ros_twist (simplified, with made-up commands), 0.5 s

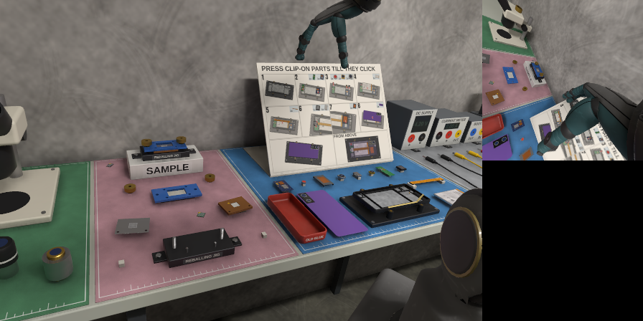R 425 -263 316, 0 0 -100, 100 0 0, 81, tips 13 -10 103, 18 89 104, 3 90 105. Base. Camera 107 358 407, 57 -70 -43, -75 -65 7

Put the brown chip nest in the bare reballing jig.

twist: {linear: {x: 0.000, y: 0.000, z: 0.000}, angular: {x: 0.00, y: 0.00, z: 0.00}}
gripper: {position: 0.061}
thumb: {thumb_x: 0.000, thumb_y: 0.000, thumb_z: 0.000}
index: {index_x: -0.010, index_y: 0.000, index_z: 0.000}
middle: {middle_x: 0.004, middle_y: -0.106, middle_z: -0.080}
cmd_vel: {linear: {x: 0.000, y: 0.000}, angular: {z: 0.000}}
